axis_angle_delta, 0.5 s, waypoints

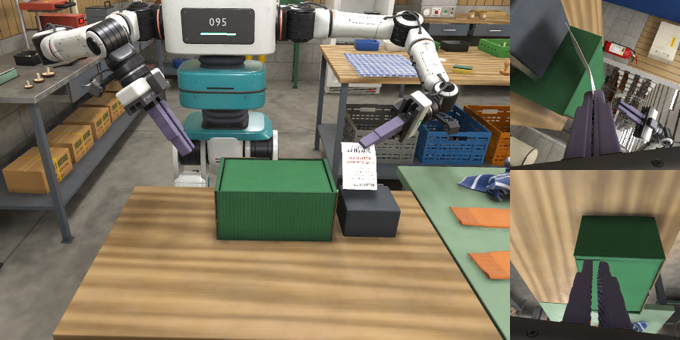R 559 -38 1026, 9 54 -84, -99 16 0, 8. L 474 364 1001, 47 -83 -29, 52 0 85, 0. Base. Camera 1340 112 1387, -88 0 -47, -1 100 1

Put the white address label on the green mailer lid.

right position: 0.0 0.0 0.0; gripper: 0.9
left position: 1.4 -12.1 4.7; rotation: -0.21 -0.98 -0.06 5.3; gripper: 0.0
base: 0.0 0.0 0.0
